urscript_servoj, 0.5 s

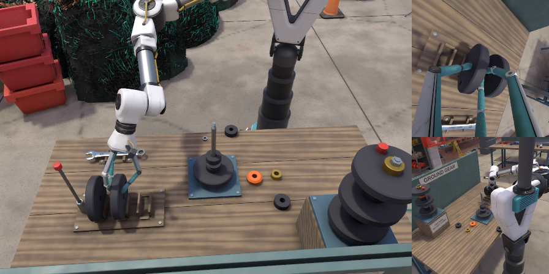R joints 80 49 -100 75 60 -51 115, 787 -443 133, 48 -15 -86, 20 -94 27, 14, tips 0 -29 198, 3 5 199, -4 5 199. Torso joints 391. Base. Camera 1242 9 971, -65 -20 -73, -28 96 -1
servoj([1.3910, 0.8593, -1.7388, 1.3171, 1.0419, -0.8914, 2.0115])
rq_move(234)
set_thumb([0.000, -0.029, 0.198])
set_index([0.003, 0.005, 0.199])
set_middle([-0.004, 0.005, 0.199])
set_torso([0.391])
set_base([0.000, 0.000, 0.0000])

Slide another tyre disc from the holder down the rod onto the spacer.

servoj([1.4670, 0.9167, -1.6807, 1.4091, 1.1552, -0.9931, 1.9588])
rq_move(193)
set_thumb([0.000, 0.005, 0.187])
set_index([-0.034, -0.019, 0.174])
set_middle([0.034, -0.019, 0.175])
set_base([0.000, 0.000, -0.0002])
